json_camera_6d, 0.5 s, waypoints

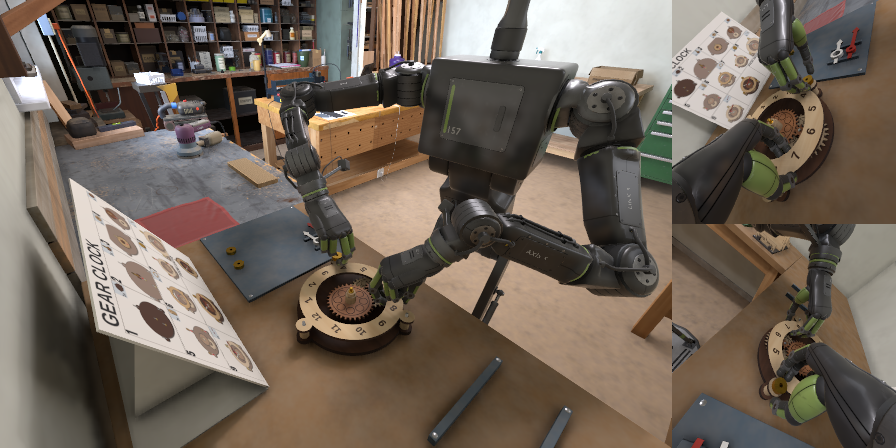R 0 69 724, -2 83 55, 61 45 -65, 31, tips 15 24 124, 24 70 125, 6 70 125, -10 40 66, -22 39 60. L 118 149 633, -4 84 54, 100 6 -2, 26, tips 15 -27 124, 23 -67 125, 6 -68 125, -10 -43 56, -22 -42 51. Base. Camera 1362, 2 -84 -54
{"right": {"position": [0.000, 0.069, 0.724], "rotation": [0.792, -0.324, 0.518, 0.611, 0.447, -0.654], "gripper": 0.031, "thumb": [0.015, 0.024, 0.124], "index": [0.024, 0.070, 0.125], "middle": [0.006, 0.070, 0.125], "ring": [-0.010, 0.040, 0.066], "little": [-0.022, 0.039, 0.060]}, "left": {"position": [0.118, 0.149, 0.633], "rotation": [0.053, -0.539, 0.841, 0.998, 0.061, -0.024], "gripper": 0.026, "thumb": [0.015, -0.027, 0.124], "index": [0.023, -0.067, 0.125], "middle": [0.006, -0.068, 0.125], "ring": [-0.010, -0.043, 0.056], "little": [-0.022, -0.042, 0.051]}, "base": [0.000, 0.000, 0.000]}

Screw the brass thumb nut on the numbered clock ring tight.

{"right": {"position": [0.000, 0.069, 0.723], "rotation": [0.155, -0.536, 0.830, 0.988, 0.094, -0.124], "gripper": 0.021, "thumb": [0.015, 0.028, 0.124], "index": [0.024, 0.065, 0.125], "middle": [0.006, 0.065, 0.125], "ring": [-0.010, 0.040, 0.067], "little": [-0.021, 0.039, 0.059]}, "left": {"position": [0.119, 0.149, 0.633], "rotation": [0.053, -0.539, 0.841, 0.998, 0.062, -0.023], "gripper": 0.011, "thumb": [0.016, -0.042, 0.120], "index": [0.023, -0.059, 0.123], "middle": [0.006, -0.060, 0.122], "ring": [-0.010, -0.043, 0.056], "little": [-0.022, -0.042, 0.051]}, "base": [0.000, 0.000, 0.000]}
